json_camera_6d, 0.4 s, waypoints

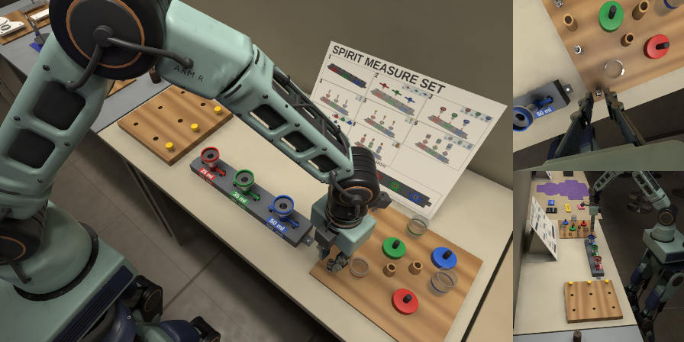R 158 183 692, 7 62 78, 64 58 -51, 26. Base. Camera 1587, -6 -62 -78
{"arm": {"position": [0.158, 0.183, 0.692], "rotation": [0.768, -0.531, 0.359, 0.638, 0.576, -0.512], "gripper": 0.026}, "base": [0.000, 0.000, 0.000]}

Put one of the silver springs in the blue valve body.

{"arm": {"position": [0.159, 0.186, 0.696], "rotation": [0.767, -0.532, 0.358, 0.638, 0.575, -0.513], "gripper": 0.026}, "base": [0.000, 0.000, 0.000]}
